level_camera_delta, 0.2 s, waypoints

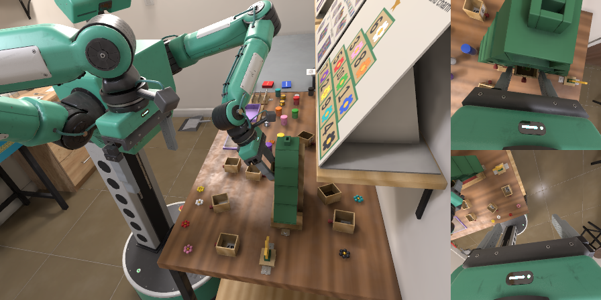R -174 297 387, 0 100 0, -42 0 -91, 110. L 58 547 624, 50 86 -12, -24 0 -97, 57. Base. Camera 697, -9 59 80, 99 14 0

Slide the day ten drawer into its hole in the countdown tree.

R500500500500500500500 L499500501499500498500 B500500500
